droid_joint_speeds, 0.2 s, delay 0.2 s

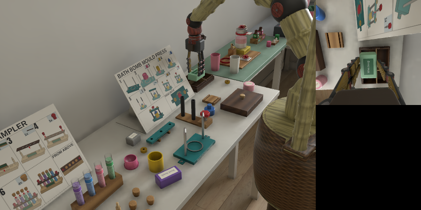R joints 14 40 22 65 1 52 -114, 730 -173 107, 0 1 -100, 99 17 0, 57. Torso joints 244. Base. Camera -325 990 820, 66 -55 -51, -67 -74 -8

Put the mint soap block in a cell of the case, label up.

[-0.02, 0.08, -0.01, -0.05, -0.06, 0.01, 0.06, 0.65, 0.000, 0.000, 0.000, 0.00]
